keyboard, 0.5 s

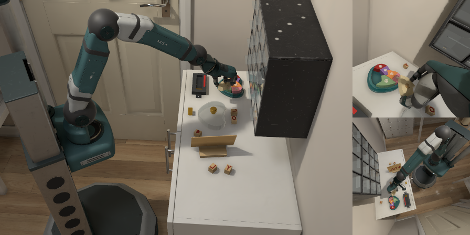R 178 955 1169, 4 96 26, 100 -4 1, 29, tips 15 16 124, 15 75 125, 6 45 65. Base. Camera 1855, -2 70 71, 100 2 0

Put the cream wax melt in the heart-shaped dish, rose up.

> d20 f31 w92 k1 q8 l1 x15
